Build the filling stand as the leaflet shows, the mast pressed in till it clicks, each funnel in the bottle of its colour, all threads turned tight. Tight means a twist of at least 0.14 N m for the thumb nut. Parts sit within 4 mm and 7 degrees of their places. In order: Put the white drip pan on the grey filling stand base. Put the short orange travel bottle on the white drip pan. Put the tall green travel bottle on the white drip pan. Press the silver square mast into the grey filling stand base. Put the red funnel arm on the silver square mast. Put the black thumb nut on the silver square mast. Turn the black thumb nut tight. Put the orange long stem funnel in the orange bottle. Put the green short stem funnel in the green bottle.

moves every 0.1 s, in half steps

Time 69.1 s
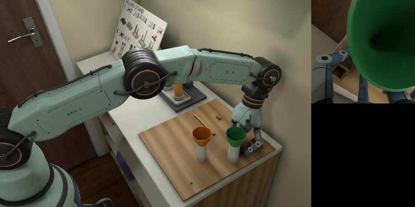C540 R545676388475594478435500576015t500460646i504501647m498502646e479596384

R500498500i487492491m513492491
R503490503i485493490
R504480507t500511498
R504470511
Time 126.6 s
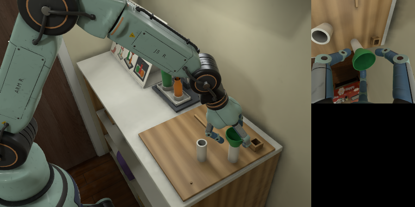C540 R539652378537593504593463495067t500458646i536521646m464521646e445544372

hold
Rt500505500i496498500m504498500
Rt500505500i496498500m504498500
Rt500505500i496498500m504498500
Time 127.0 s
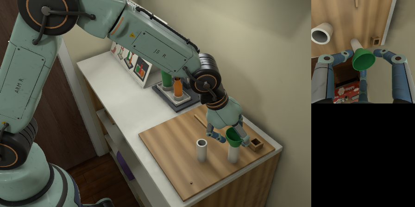C540 R539652378537593504593463495057t500465646i532519646m468519646e445544372

Rt500504500i501500500m499500500
Rt500502500m499500500
Rt500502499i495497499m505497499
Rt500505499i490494498m510494498
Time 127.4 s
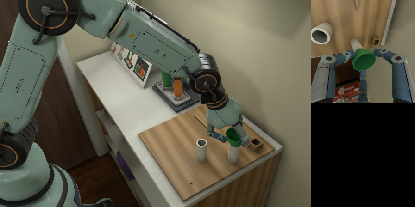C540 R539652378537593504593463495054t500468646i531518646m468518646e445544372

Rt500508498i487493497m512493497
R500490500
R500470500t500508497i489495497
R500450500
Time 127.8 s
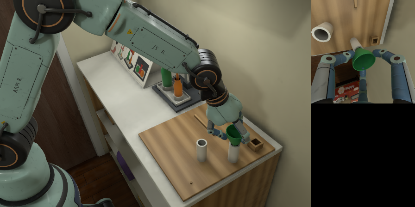C540 R539648378537593504593463495052t500469646i530517646m469517646e444543372

R500436500
R487436506500498500500t500507498i489494497
R464442518500494500500
R437454532500490500500
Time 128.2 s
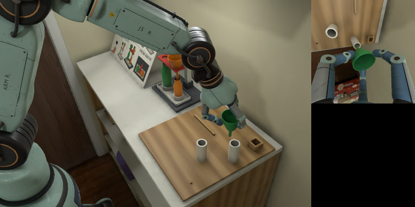C540 R533635381538592505593462498052t500469646i530517646m469517646e435537371

R412468542501486497500
R400476550501482497500
R396480551500480500500
R395482552500480500500
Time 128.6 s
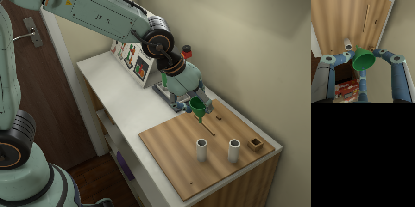C540 R512629392539592510591460511052t500469646i530517646m469517646e416530371

R393484552502480499500
R399482559502480499500
R409482566502480499500
R422482579502478499500
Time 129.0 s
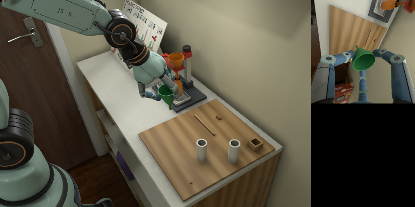C540 R490626405539591517588458523052t500469646i530517646m469517646e398526366

R437480595502478499500
R460480607502478499500
R483482614504478499500
R503484616504478499500
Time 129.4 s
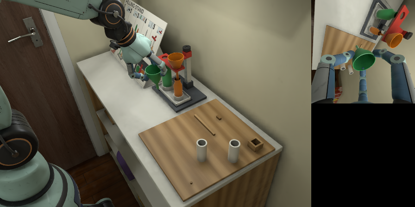C540 R483621428537590523582456537052t500469646i530517646m469517646e399526363

R513484617504478499500
R518484618504480499500
R520484617504480499500
R522484617504480499500
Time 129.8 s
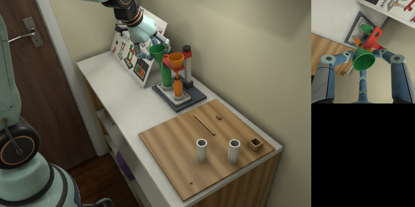C540 R487617454534589530575455548052t500469646i530517646m469517646e410529374

R521488615504482499500
R516496600503484497500
R512506574503488497500
R507510544502492499500
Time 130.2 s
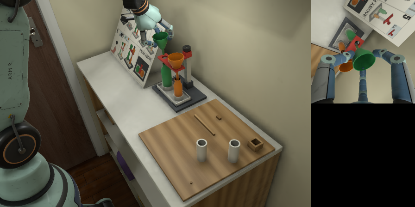C540 R490617473532588534570454555052t500469646i530517646m469517646e419533386

R503506518
hold
R500500500502500499500
hold
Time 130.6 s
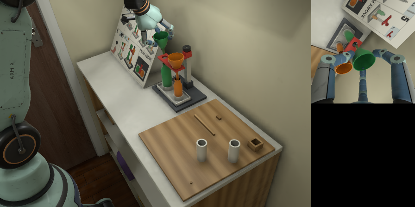C540 R490617474531588535569454555052t500469646i530517646m469517646e420534387

hold
R503518503494500502500
R506538506489500504500
R507548510489500505500
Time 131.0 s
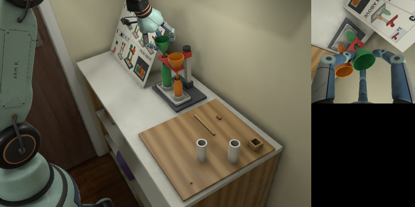C540 R491623475530591530570458558052t500469646i530517646m469517646e422536390

R505548509492500507500i490493497
R503542503495500504500
R500534500
R499520498
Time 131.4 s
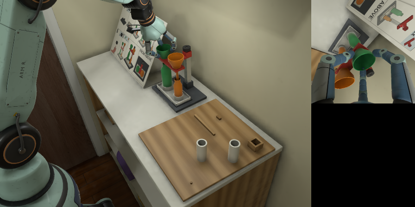C540 R491631476527592527571461559052t500468646i531516646m469517646e426539395

R499504498500500500500
R500502500
hold
Rt500505499i492496498m508495498
Rt500502499i497499499m503498499
Rt500499500i501500500m499501500
Rt500497500i503501500m497502500
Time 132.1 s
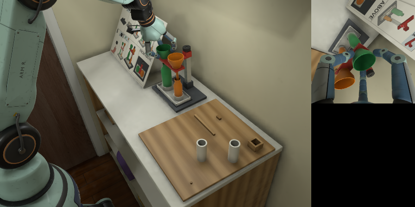C540 R491631476527592527571461559054t500467646i532517646m468518646e426539395

Rt500495500i504502500m496502500
Rt500489500i507505500m492505500
Ri505504500m495503500
Ri502503500
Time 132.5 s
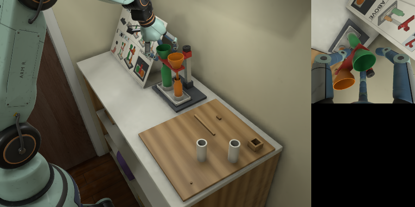C540 R491632476527592527571461559071t500457646i538521646m462522646e426540395

R500494500
R500464500
R497434497
R480436477
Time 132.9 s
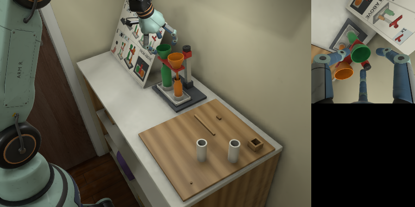C540 R491622475528592527571461559072t500456646i538522646m462522646e424538393

R461452456
R449458443
R445462438
R454472447
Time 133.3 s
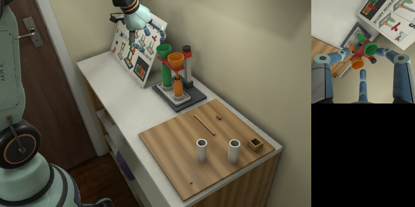C540 R480613462528592528571461559072t500456646i538522646m462522646e414531380

R469482461
R486490481
R496498495
hold
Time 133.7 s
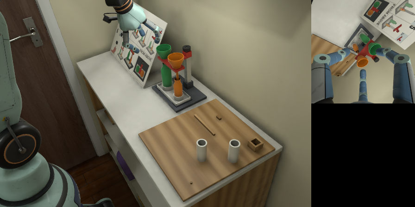C540 R477612459527592528571461559072t500456646i538522646m462522646e410529375

hold
hold
hold
hold
